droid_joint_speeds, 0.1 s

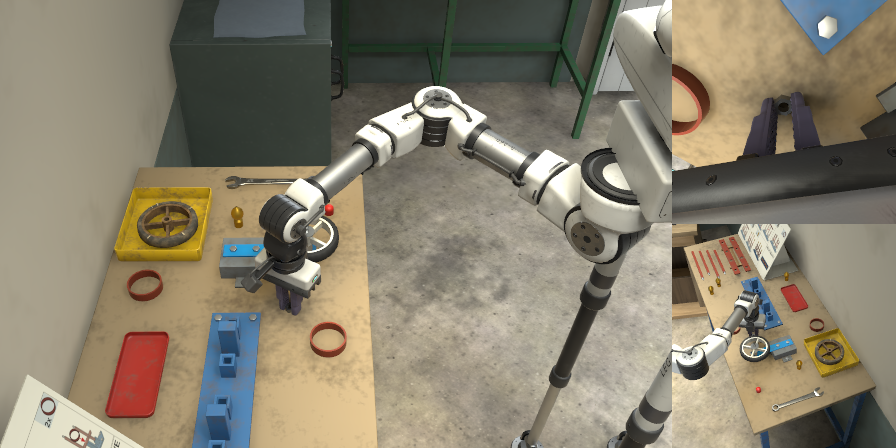R joints 51 96 -96 97 -85 84 -14, 769 -22 12, 0 0 -100, 86 -51 0, 16. Torso joints 605. Base. Camera 698 799 1013, -1 -72 -69, -100 2 0

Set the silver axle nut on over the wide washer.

[0.01, 0.07, 0.09, 0.00, 0.08, 0.07, -0.14, 1.00, 0.001, 0.000, 0.000, 0.00]
